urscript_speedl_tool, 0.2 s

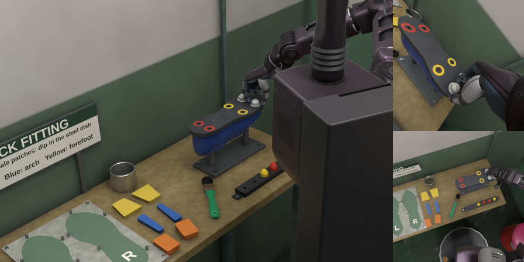R 130 798 1521, 1 100 0, -87 1 50, 18, tips 12 18 104, 13 61 105, 6 36 62, -8 34 55, -18 33 50. Base. Camera 959, -2 50 86, 100 5 0

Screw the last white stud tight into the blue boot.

speedl(in_tool([-0.002, 0.005, -0.002, -0.02, -0.03, -1.22]), a=5)
rq_move(197)
set_thumb([0.000, 0.000, 0.000])
set_index([0.000, 0.000, 0.000])
set_middle([0.000, 0.000, 0.000])
set_ring([0.000, 0.000, 0.000])
set_little([0.000, 0.000, 0.000])
set_base([0.000, 0.000, 0.00])
